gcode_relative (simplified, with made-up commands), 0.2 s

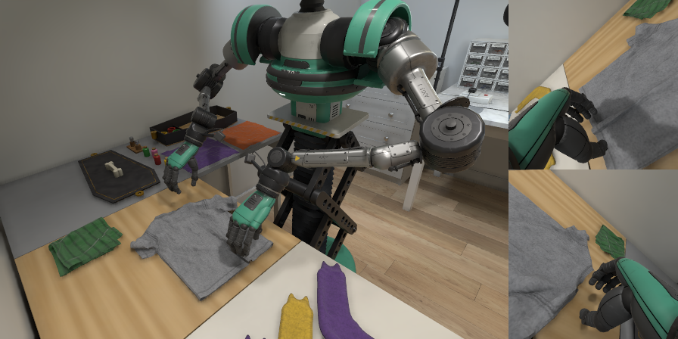R 397 -188 833, 4 -1 -100, 100 -1 4, 42, tips 15 19 124, 21 76 125, 4 76 125, -13 77 122, -27 79 109. L 419 117 813, 4 0 -100, -100 8 -4, 46, tips 15 -17 124, 21 -79 126, 4 -78 125, -12 -79 122, -27 -80 110. Base. Camera 771 537 1330, -59 -63 -50, -71 70 -5

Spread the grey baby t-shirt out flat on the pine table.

T1 G91 G1 X-11.1 Y11.3 Z-0.2 A0.0 B0.0 C0.8 S44.0
T1 M100 (thumb) 0.0 1.1 0.0
T1 M100 (middle) 0.0 -1.2 0.0
T2 G91 G1 X5.7 Y-1.7 Z-8.5 A0.0 B0.0 C0.7 S41.2
T2 M100 (thumb) 0.0 -1.0 0.0
T2 M100 (index) 0.0 0.9 0.0
T2 M100 (middle) 0.0 2.0 0.2
